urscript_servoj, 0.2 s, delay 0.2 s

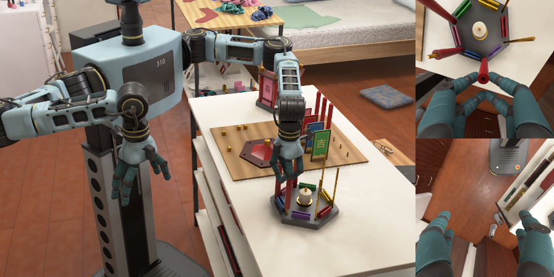R joints 117 73 -101 123 104 -98 -40, 386 -277 314, 0 0 -100, 0 100 0, 112, tips 19 -66 131, 19 66 131, -19 66 131, -19 -66 131. L joints 91 33 -98 85 -89 83 38, 524 137 182, 0 0 -100, 97 -26 -1, 11, tips 19 11 130, 19 -16 131, -19 -3 130, -19 7 130. Torso joints 734. Base. Camera 1118 -829 979, -58 63 -51, 74 68 -1
servoj([2.0424, 1.2662, -1.7699, 2.1399, 1.8238, -1.7062, -0.6938]) # right
rq_move(0) # right
set_thumb([0.019, -0.066, 0.131]) # right
set_index([0.019, 0.066, 0.131]) # right
set_middle([-0.019, 0.066, 0.131]) # right
set_ring([-0.019, -0.066, 0.131]) # right
servoj([1.5819, 0.5676, -1.7055, 1.4896, -1.5526, 1.4471, 0.6554]) # left
rq_move(231) # left
set_thumb([0.019, 0.011, 0.130]) # left
set_index([0.019, -0.016, 0.131]) # left
set_middle([-0.019, -0.003, 0.130]) # left
set_ring([-0.019, 0.007, 0.130]) # left
set_torso([0.734])
set_base([0.000, 0.000, 0.0000])

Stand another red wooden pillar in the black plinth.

servoj([1.5316, 0.5575, -1.7277, 1.4707, -1.5918, 1.3908, 0.6527]) # left
rq_move(255) # left
set_thumb([0.019, -0.003, 0.124]) # left
set_index([0.019, 0.007, 0.120]) # left
set_middle([-0.019, 0.017, 0.117]) # left
set_ring([-0.019, -0.013, 0.118]) # left
set_base([0.000, 0.000, -0.0003])
